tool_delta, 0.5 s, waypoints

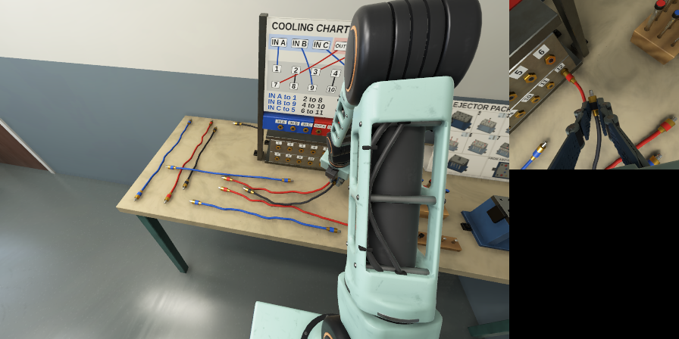R 304 607 514, 27 91 31, 74 0 -67, 15. Base. Head 10 47. Camera 695, 0 73 68, 100 0 0

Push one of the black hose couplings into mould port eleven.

R507447519523500448485 B500500500
